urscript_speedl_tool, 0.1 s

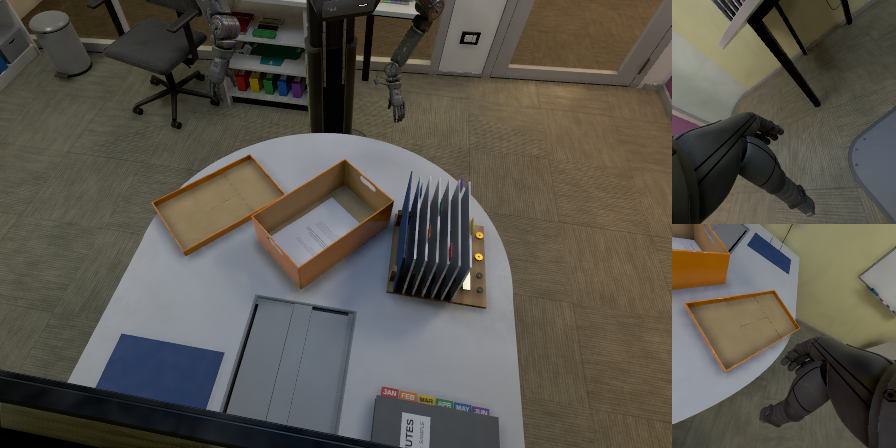R -349 894 1157, 12 98 17, -54 20 -81, 60, tips 13 3 105, 18 75 105, 3 75 105, -10 76 102, -23 78 91. L 290 1321 1558, 0 100 0, -27 0 96, 81, tips 13 10 103, 18 -89 104, 3 -90 105, -11 -90 102, -24 -88 86. Base. Camera 1914, 1 82 57, 100 -1 0

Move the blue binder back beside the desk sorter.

speedl(in_tool([0.011, -0.006, -0.002, 0.00, 0.00, 0.00]), a=5) # right
rq_move(65) # right
set_thumb([0.000, 0.000, 0.000]) # right
set_index([0.000, 0.000, 0.000]) # right
set_middle([0.000, 0.000, 0.000]) # right
set_ring([0.000, 0.000, 0.000]) # right
set_little([0.000, 0.000, 0.000]) # right
speedl(in_tool([-0.006, -0.003, 0.003, 0.00, 0.00, 0.00]), a=5) # left
rq_move(0) # left
set_thumb([0.000, 0.000, 0.000]) # left
set_index([0.000, 0.000, 0.000]) # left
set_middle([0.000, 0.000, 0.000]) # left
set_ring([0.000, 0.000, 0.000]) # left
set_little([0.000, 0.000, 0.000]) # left
set_base([-0.019, -0.039, 0.06])
